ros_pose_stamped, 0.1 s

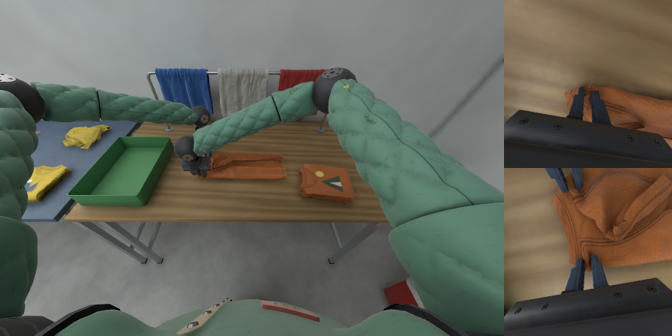R 666 235 18, 26 -1 -96, 1 -100 1, 14. L 801 233 17, -13 -1 -99, 0 -100 0, 14. Base. Head 0 46. Camera 144 4 610, 69 0 -73, 0 -100 0
right_pose: {position: {x: 0.6662, y: 0.2347, z: 0.0181}, orientation: {x: 0.991, y: 0.003, z: 0.132, w: 0.004}}
right_gripper: {position: 0.0144}
left_pose: {position: {x: 0.8005, y: 0.2334, z: 0.0170}, orientation: {x: 0.998, y: 0.001, z: -0.067, w: 0.002}}
left_gripper: {position: 0.0139}
base: {forward: 0.0000, left: 0.0000, turn_left: 0.000}
head: {pan: 0.000, tilt: 0.803}

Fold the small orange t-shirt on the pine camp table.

right_pose: {position: {x: 0.6661, y: 0.2311, z: 0.0147}, orientation: {x: 0.991, y: 0.003, z: 0.132, w: 0.004}}
right_gripper: {position: 0.0084}
left_pose: {position: {x: 0.7995, y: 0.2299, z: 0.0138}, orientation: {x: 0.998, y: 0.001, z: -0.068, w: 0.003}}
left_gripper: {position: 0.0086}
base: {forward: 0.0001, left: 0.0000, turn_left: 0.000}
